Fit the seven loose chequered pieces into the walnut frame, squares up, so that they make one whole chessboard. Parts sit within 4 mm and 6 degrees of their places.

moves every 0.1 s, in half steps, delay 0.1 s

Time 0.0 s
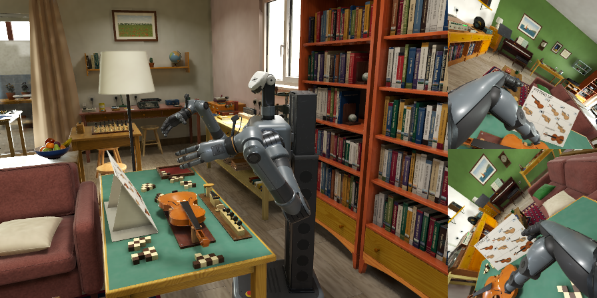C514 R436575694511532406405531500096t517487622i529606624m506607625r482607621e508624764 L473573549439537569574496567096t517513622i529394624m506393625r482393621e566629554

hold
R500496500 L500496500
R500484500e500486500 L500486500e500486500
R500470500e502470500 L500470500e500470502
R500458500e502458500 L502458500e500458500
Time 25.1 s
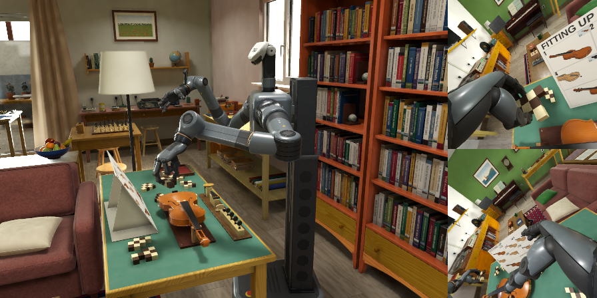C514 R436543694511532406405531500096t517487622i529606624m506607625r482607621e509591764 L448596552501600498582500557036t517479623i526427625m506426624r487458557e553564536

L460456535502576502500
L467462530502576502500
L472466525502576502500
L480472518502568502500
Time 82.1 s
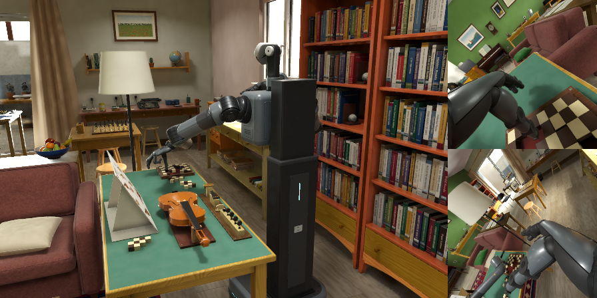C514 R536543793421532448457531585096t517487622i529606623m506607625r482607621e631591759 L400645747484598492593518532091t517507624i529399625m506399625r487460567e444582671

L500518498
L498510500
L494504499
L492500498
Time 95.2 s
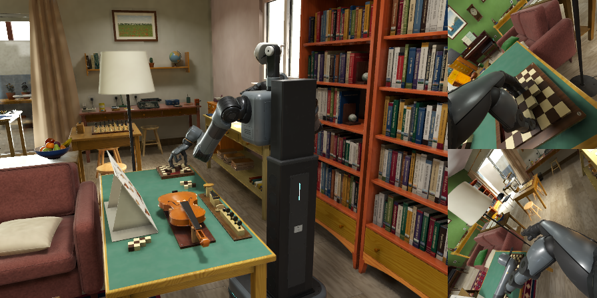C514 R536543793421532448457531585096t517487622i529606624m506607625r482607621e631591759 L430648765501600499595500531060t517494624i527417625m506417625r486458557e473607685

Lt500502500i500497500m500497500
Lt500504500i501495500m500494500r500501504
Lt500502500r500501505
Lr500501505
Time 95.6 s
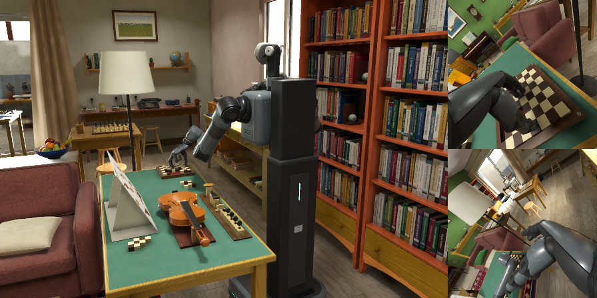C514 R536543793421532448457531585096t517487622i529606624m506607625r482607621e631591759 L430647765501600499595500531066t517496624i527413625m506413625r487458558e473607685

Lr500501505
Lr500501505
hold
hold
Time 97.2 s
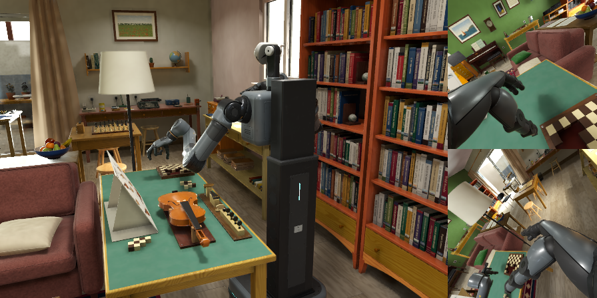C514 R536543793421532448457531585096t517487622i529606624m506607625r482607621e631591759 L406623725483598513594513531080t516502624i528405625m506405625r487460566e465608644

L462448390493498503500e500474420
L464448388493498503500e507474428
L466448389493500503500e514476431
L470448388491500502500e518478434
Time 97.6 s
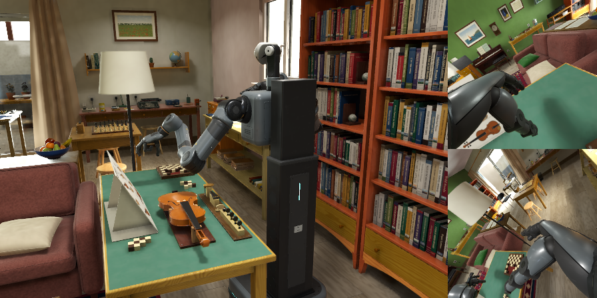C514 R536543793421532448457531585096t517487622i529606624m506607625r482607621e631591759 L397611698480598508594517530080t517502624i528405625m506405625r487460566e467602623

L473448386491500502500e523478439
L473450386494498501500e526480444
L475452384494498501500
L476452383491500502500
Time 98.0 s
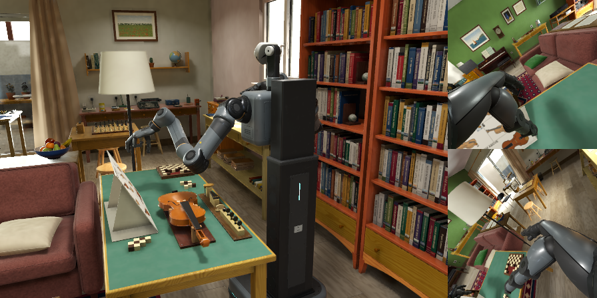C514 R536543793421532448457531585096t517487622i529606624m506607625r482607621e631591759 L391599673480598504594518530080t517502624i528405625m506405625r487460566e472598611

L478452383491500502500
L480454381492498500500e527482461
L484456382494498501500e528482463
L484456380494500501500e527482467
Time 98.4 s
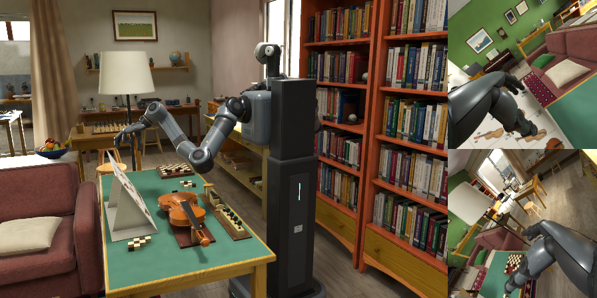C514 R536543793421532448457531585096t517487622i529606624m506607625r482607621e631591759 L387591651479598499594520529080t517502624i528405625m506405625r487460566e477595605

L487458379492500500500e525482470
L489460379492498500500e522482474
L490464379492498500500e522482474
L493466376492500500500e522480474
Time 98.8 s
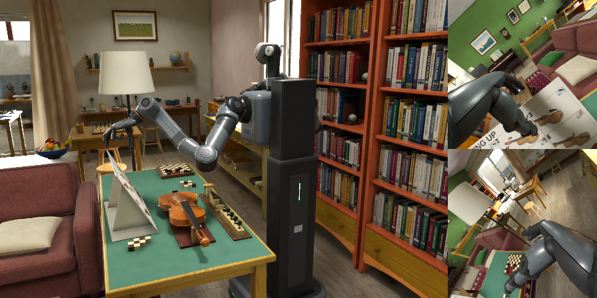C514 R536543793421532448457531585096t517487622i529606623m506607625r482607621e631591759 L384581625479598494594521528080t517502624i528405625m506405625r487460566e482591598

L498470375494500501500e521480476
L500474375494498501500
L502478374492498498500
L506484375492500498500
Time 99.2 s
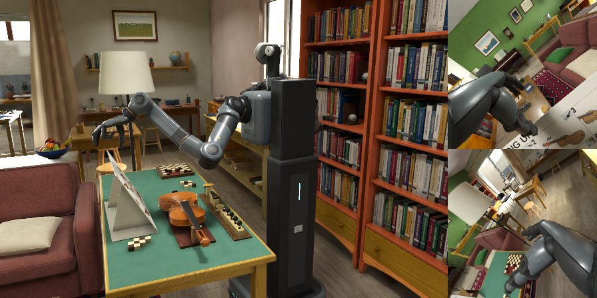C514 R536543793421532448457531585096t517487622i529606623m506607625r482607621e631591759 L383575597480597490594522527080t517502624i528405625m506405625r487460566e487587593

L512492374494500499500
L518500373494498499500
L524512376494498499500
L529526381494500499500e534490485
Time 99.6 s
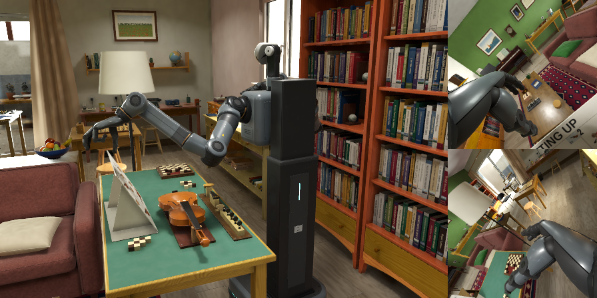C514 R536543793421532448457531585096t517487622i529606624m506607625r482607621e631591759 L385573570482597486594522526080t517502624i528405625m506405625r487460566e490583589

L537544389492500498500
L545560401
L554582417496498499500
L556594438496498497500
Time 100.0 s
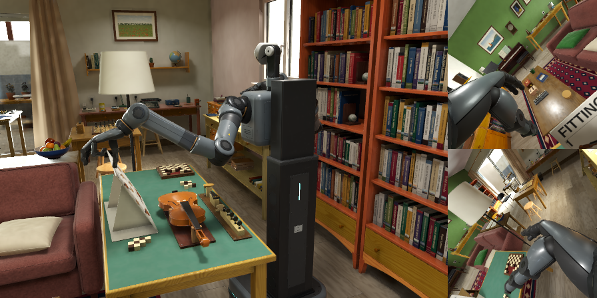C514 R536543793421532448457531585096t517487622i529606624m506607625r482607621e631591759 L393582546483597482594521525080t517502624i528405625m506405625r487460566e498582587

L553606460499500494500
L550610478504500493500
L545608489511500488500
L541608498515500485500
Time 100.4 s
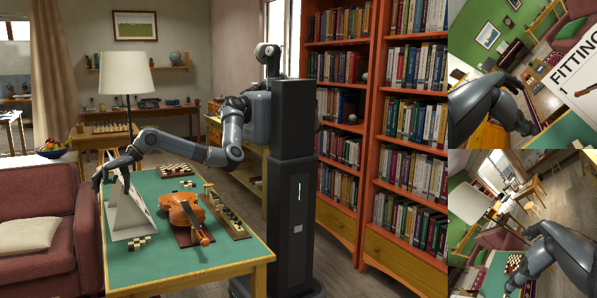C514 R536543793421533448457531585096t517487622i529606624m506607625r482607621e631591759 L405604536487597482595518525080t517502624i528405625m506405625r487460566e508590591

L538608506518500483500
L534606511517500485500
L532606515515500487500
L529602516510498492500
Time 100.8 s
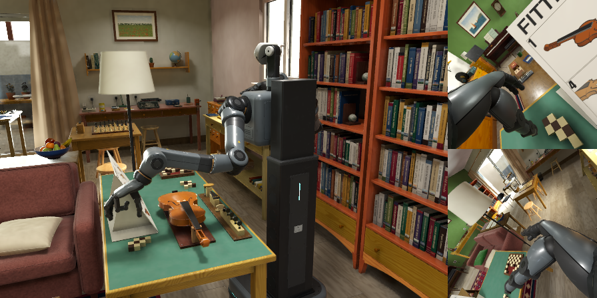C514 R536543793421533448457531585096t517487622i529606623m506607625r482607621e631591759 L414628537498600494596504526080t517502624i528405625m506405625r487460566e511594594

L521582515505500495500
L512556509
L505532505
L502514502
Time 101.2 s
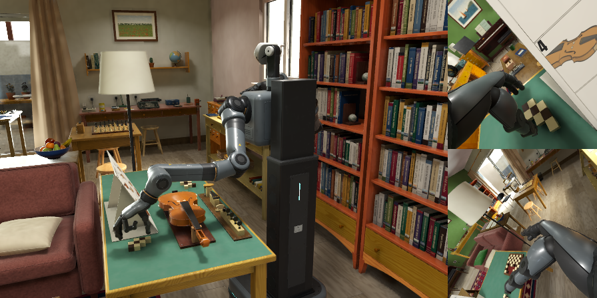C514 R536543793421532448457531585096t517487622i529606623m506607625r482607621e631591759 L419646540502600499596498527080t517502624i528405625m506405625r487460566e513599598

hold
L500500500
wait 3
L502508498500498500500
L507518497
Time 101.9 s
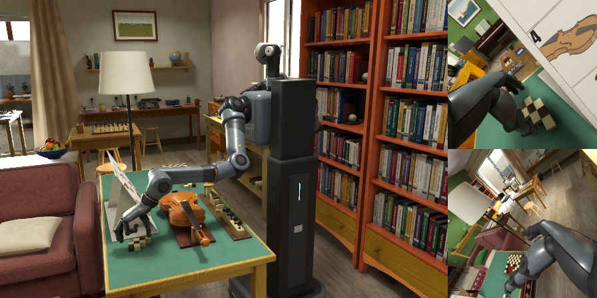C514 R536543793421532448457531585096t517487622i529606623m506607625r482607621e631591759 L419647540502600499596498527080t517502624i528405625m506405625r487460566e513600598

L506526499
L502526500
L500520500
L500510500
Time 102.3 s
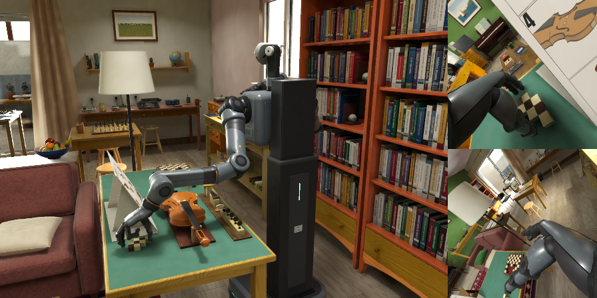C514 R536543793421532448457531585096t517487622i529606623m506607625r482607621e631591759 L420652540502600499596498527080t517502624i528405625m506405625r487460566e513600599

L500504500
hold
L500500500
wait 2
Lt500495500i499506500m500506500
Lt500489500i499511500m500511500
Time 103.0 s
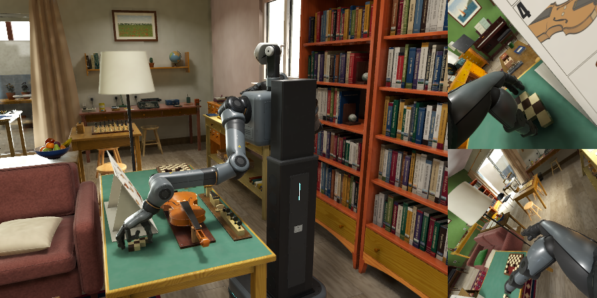C514 R536543793421532448457531585096t517487622i529606624m506607625r482607621e631591759 L419654540502600499596498527080t517502624i528405625m506405625r487460566e513601600

Lt500489500i499512500m500512500
Lt500497500i500501500m500501500
Lt500496500i500502500m500502500
Lt501490500i500505500m500504499r500500497
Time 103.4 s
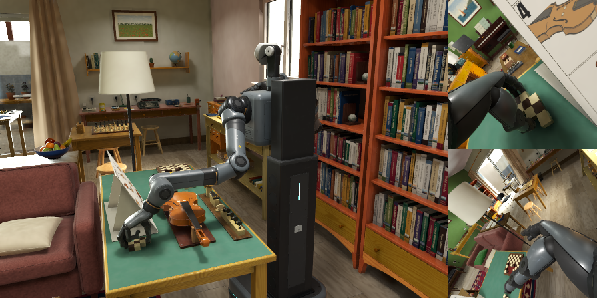C514 R536543793421532448457531585096t517487622i529606623m506607625r482607621e631591759 L420653540502600499596498527062t517493624i527414625m506414625r487460566e513601600

Lt501484499i499509500m500508499
Lr500500497
L500492500t501484499i499509500m500509499r500500497
L500476500r500500497
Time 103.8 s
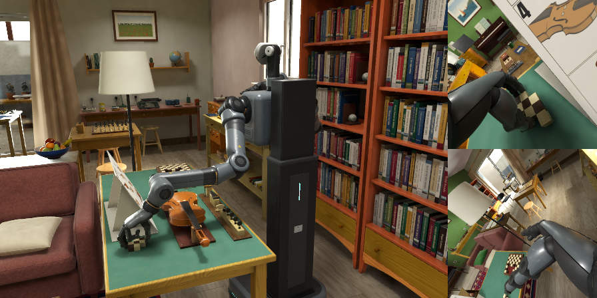C514 R536543793421532448457531585096t517487622i529606624m506607625r482607621e631591759 L420653540502600499596498527057t517490624i527416625m506416624r487460563e513601600

L500452498r500500497
L502428498500502500500r500500497
L503402496500506500500
L504384491500510500500t501484498r500499498e502464470
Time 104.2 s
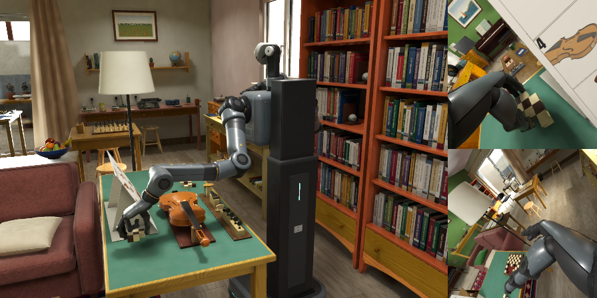C514 R536543793421533448457531585096t517487622i529606623m506607625r482607621e631591759 L420642540502600499596498526057t517490624i527417625m506417625r487460559e514598597

L505374487500514500500e497456465
L507372487500518500500e492448460
L508372491502524498500r500499499e478456469
L507374497502528498500e462466478
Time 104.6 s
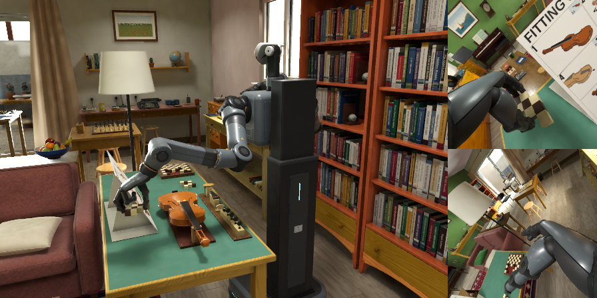C514 R536543793421532448457531585096t517487622i529606624m506607625r482607621e631591759 L421611537502600499599498513057t517490623i527417625m506417625r487459558e513587589

L503380515500530500500e461470482
L498388538500532500500e473466482
L494406566502532500500e484474487
L491432592502530500500
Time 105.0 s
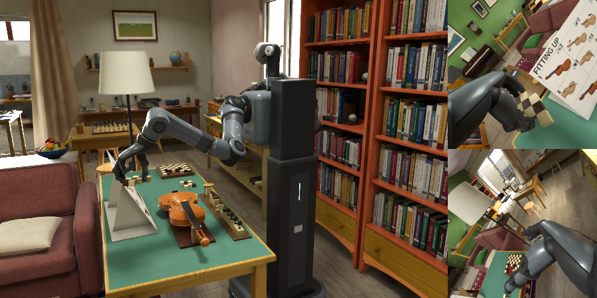C514 R536543793421533448457531585096t517487622i529606624m506607625r482607621e631591759 L421589542502600499600498492057t516490623i527417625m506417625r487458557e508582586

L487460612500528498500
L482482623500526498500
L482498627502524500500
L481508629502524500500
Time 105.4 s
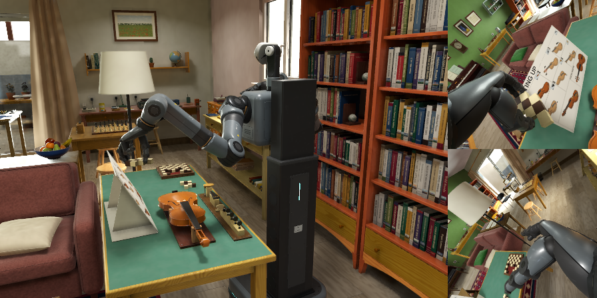C514 R536543793421533448457531585096t517487622i529606624m506607625r482607621e631591759 L418582566502600498596498472057t516490623i527417625m506417625r487458557e507583586

L484514627502524498500e498520512
L483520629502524498500e496518511
L484522625504524501500
L484526625504526501500
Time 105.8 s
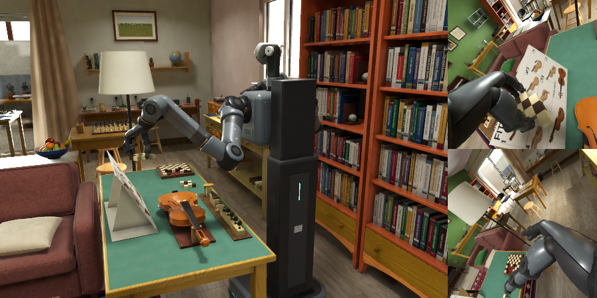C514 R536543793421533448457531585096t517487622i529606624m506607625r482607621e631591759 L415585594501600498589498455057t516490623i527417625m506417625r487458557e506588589

L485528621502528500500
L485528621502530500500
L487528622502532500500
L487530620502534500500
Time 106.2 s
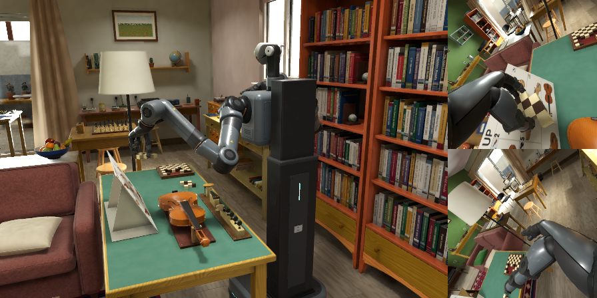C514 R536543793421533448457531585096t517487622i529606623m506607625r482607621e631591759 L411591624501600499576499435057t516490623i527417625m506417625r487458557e500593594

L490530616502534500500
L490530614502536500500
L491532611500540500500
L492532609500542500500
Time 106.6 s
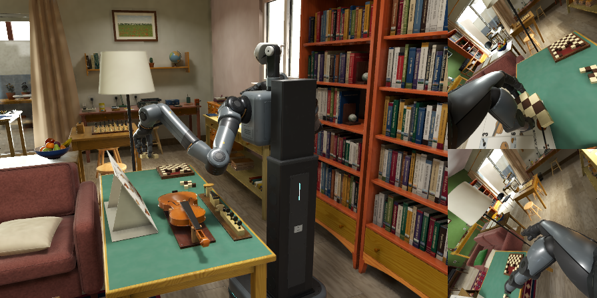C514 R536543793421533448457531585096t517487622i529606624m506607625r482607621e631591759 L409598648501600499555498416057t516490623i527417625m506417625r487458557e490595598

L494530609502544500500
L496530607502548500500
L497530604502550500500
L497532602502552502500
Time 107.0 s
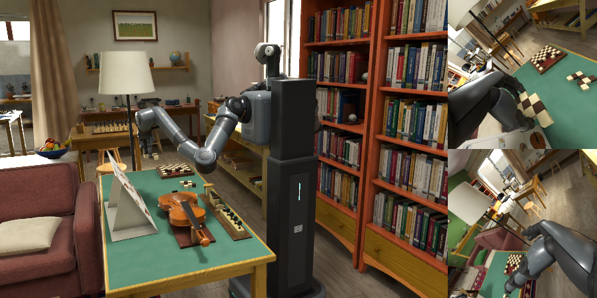C514 R536543793421533448458531585096t517487622i529606624m506607625r482607621e631591759 L408604669501600499527498404057t516490623i527417625m506417625r487458557e481594602

L498530600502554502500
L500530596502556500500
L501528592502558500500
L502528586502560500500
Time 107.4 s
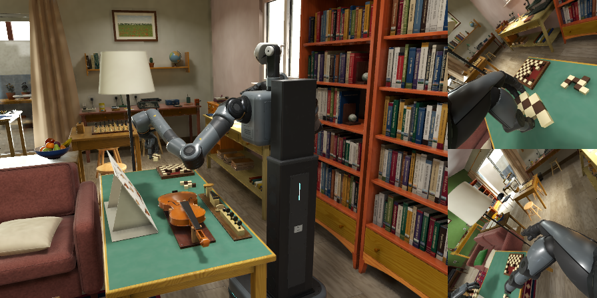C514 R536543793421533448458531585096t517487622i529606624m506607625r482607621e631591759 L408611690500600499486499401057t516490623i527417625m506417625r487458557e466592611

L505528585500564500500
L507528583500566500500
L508526579502568500500
L509524575502568500500
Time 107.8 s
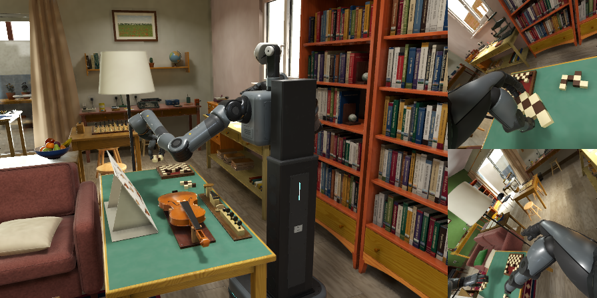C514 R536543793421533448458531585096t517487622i529606624m506607625r482607621e631591759 L409618708500600499441499419057t516490623i527417625m506417625r487458557e452588626

L512524572502570502500e458476595
L512524568502574502500e460462596
L515524564500576500500e462446594
L516522561500576500500e470442596
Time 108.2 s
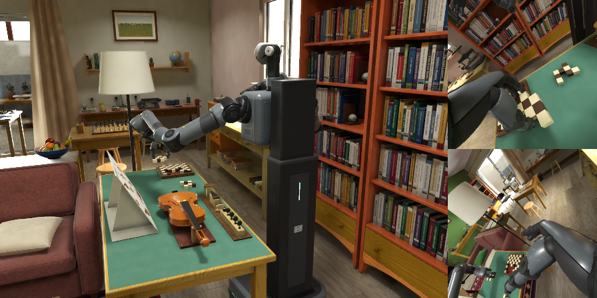C514 R536543793421533448458531585096t517487622i529606624m506607625r482607621e631591759 L411623723500600499408499461057t516490623i527417625m506417625r487458557e443583647

L515522554502578500500e481446598
L518522549502580500500e494452599
L519522545502582502500e502456597
L520520541502582502500e510460588
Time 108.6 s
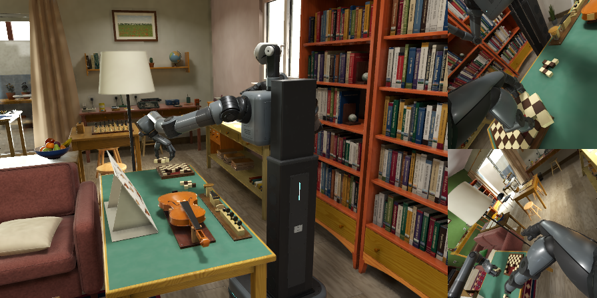C514 R536543793421533448458531585096t517487622i529606623m506607625r482607621e631591759 L414628734500600499402501519057t516490623i527417625m506417625r487458557e438571668

L521522535500582502500e514464581
L522522529500582502500e515470564
L522524523500580500500e516484548
L521526519500576500500e516498532
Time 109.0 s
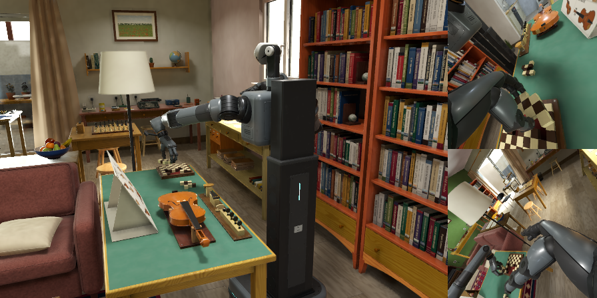C514 R536543793421532448457531585096t517487622i529606624m506607625r482607621e631591759 L418632741500600499431500572057t516490623i527417625m506417625r487458557e441563685

L518528512500562500500e510496520
L513526507502544500500e502494509
L506520501500522502500
L502512498500508502500
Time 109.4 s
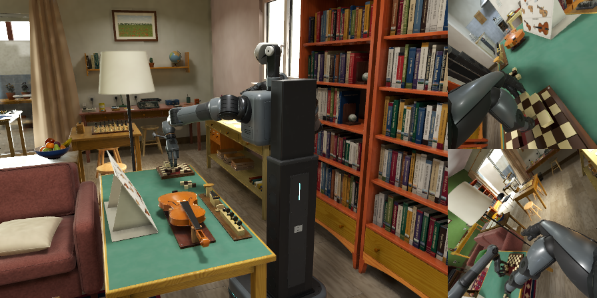C514 R536543793421532448457531585096t517487622i529606624m506607625r482607621e631591759 L421638744500600499465500594057t516490623i527417625m506417625r487458557e443562691

L502506500
hold
hold
hold
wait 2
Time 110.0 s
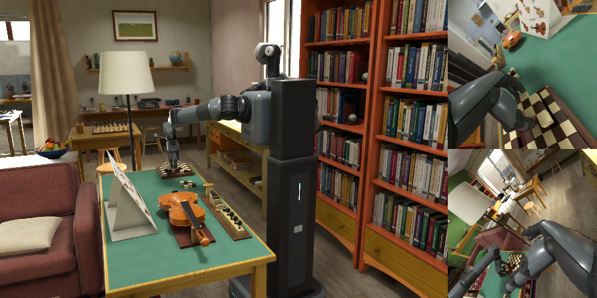C514 R536543793421532448457531585096t517487622i529606624m506607625r482607621e631591759 L422639744499600499466501594057t516490623i527417625m506417625r487458557e444563691

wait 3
L500508500
L500518500498500502500
L500524500
L500524500
L500518500
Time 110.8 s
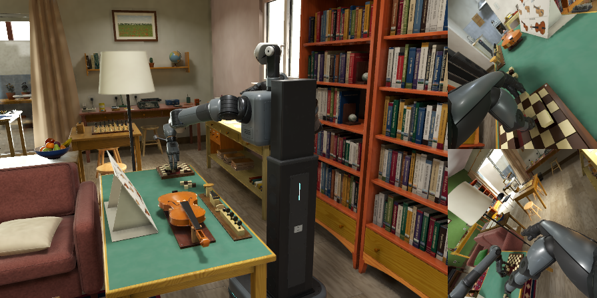C514 R536543793421532448457531585096t517487622i529606624m506607625r482607621e631591759 L421643744499600498466501594057t516490623i527417625m506417625r487458557e445566693

L500510500
hold
hold
L500500498
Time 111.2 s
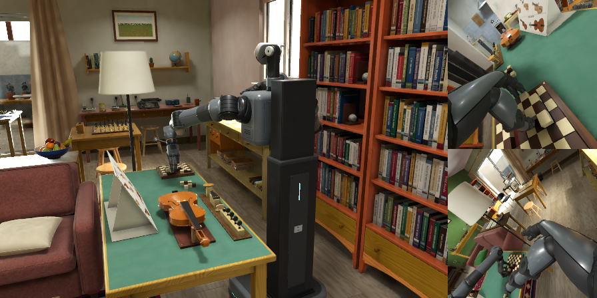C514 R536543793421532448457531585096t517487622i529606624m506607625r482607621e631591759 L421645744499600498466501594057t516490623i527417625m506417625r487458557e446566693

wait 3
L500500500
L500502500500498502500
L500504500
L500506500
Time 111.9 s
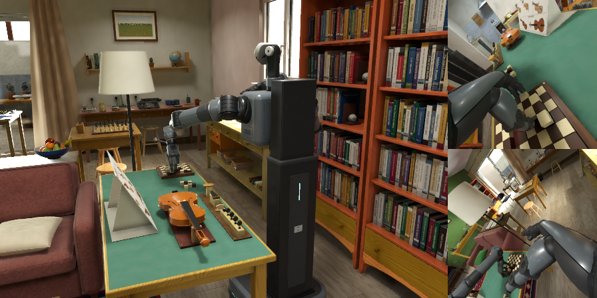C514 R536543793421532448457531585096t517487622i529606624m506607625r482607621e631591759 L421646744498600498466501594057t516490623i527417625m506417625r487458557e446566693

L500506500
L500506500
L500504498
hold
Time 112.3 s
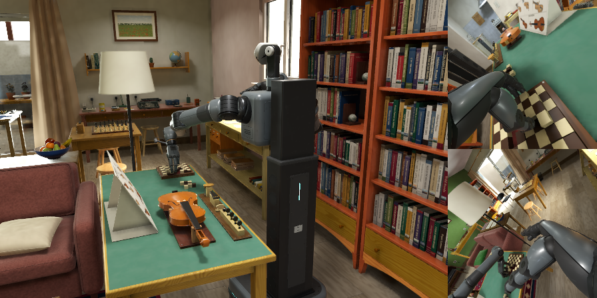C514 R536543793421532448457531585096t517487622i529606624m506607625r482607621e631591759 L421647744498600498466501594057t516490623i527417625m506417625r487458557e447567694

hold
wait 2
Lt501492500i500504500m500504500
Lt500499500i500500501m500501500
Lt500501500i500499500m500499500
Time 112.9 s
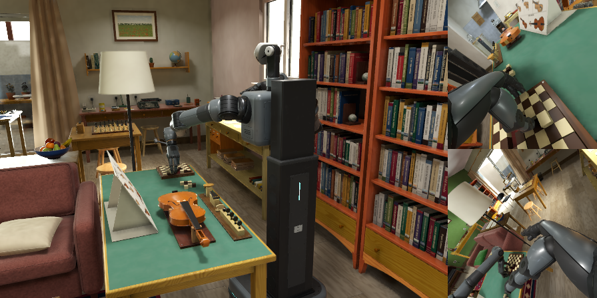C514 R536543793421532448457531585096t517487622i529606623m506607625r482607621e631591759 L421647744498600498466501594059t516492623i527416626m506416625r487458557e446567694

Lt500501500i500498500m500498500
Lt500502500m500498500
Lt500502500i500497500m500497500
Lt500504500i500496500m500495500r500501504
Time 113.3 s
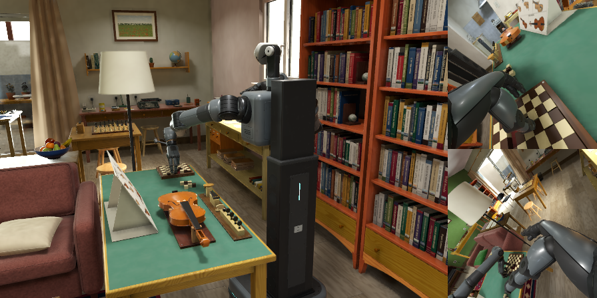C514 R536543793421532448457531585096t517487622i529606623m506607625r482607621e631591759 L421647743498600498466501594062t516494623i527415626m506414625r487458557e446567694

Li500496499r500501505
Lt501502500r500501505
Lr500501505
Lr500501505
